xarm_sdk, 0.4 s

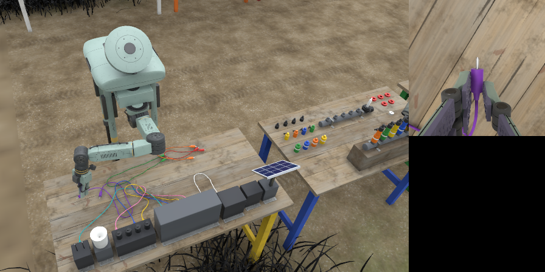R 554 -409 901, 12 -17 -98, -85 -52 -1, 14. Base. Camera 1718 -379 2399, -62 35 -71, 42 90 7
arm.set_servo_cartesian([554.4, -409.0, 900.7, -179.1, -12.1, -58.8])
arm.set_gripper_position(97)
base.move(0.0, 0.0, 0.0)

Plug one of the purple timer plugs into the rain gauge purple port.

arm.set_servo_cartesian([645.1, -396.2, 904.5, -179.6, -12.2, -23.8])
arm.set_gripper_position(0)
